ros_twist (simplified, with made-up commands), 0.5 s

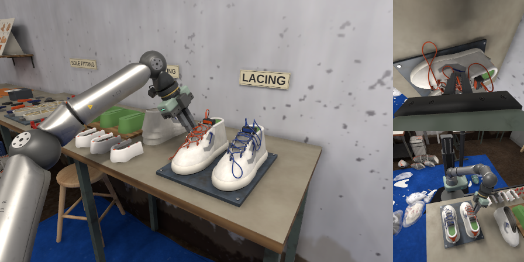R 650 64 113, 34 -34 -88, 93 0 37, 12. Base. Camera 69 -349 374, 77 52 -36, 56 -83 0

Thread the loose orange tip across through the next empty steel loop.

twist: {linear: {x: 0.000, y: 0.000, z: 0.000}, angular: {x: 0.00, y: 0.00, z: 0.01}}
gripper: {position: 0.000}
cmd_vel: {linear: {x: 0.000, y: 0.000}, angular: {z: 0.000}}
